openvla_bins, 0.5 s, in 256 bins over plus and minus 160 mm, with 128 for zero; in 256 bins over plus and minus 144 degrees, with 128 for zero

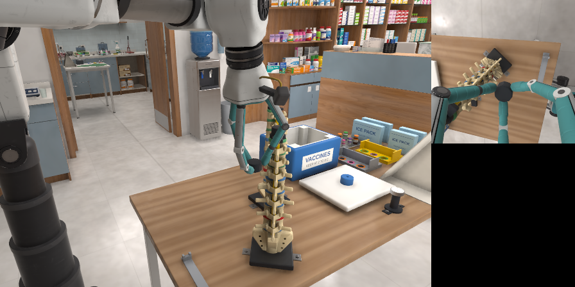R 77 37 583, 14 82 56, -99 15 3, 25, tips 0 -18 199, 17 10 199, -15 9 200. Base. Camera 566, -3 -93 -36

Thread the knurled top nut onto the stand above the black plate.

145 52 166 128 129 129 14 128 128 128 128 128 128 128 128 128 128 128 128
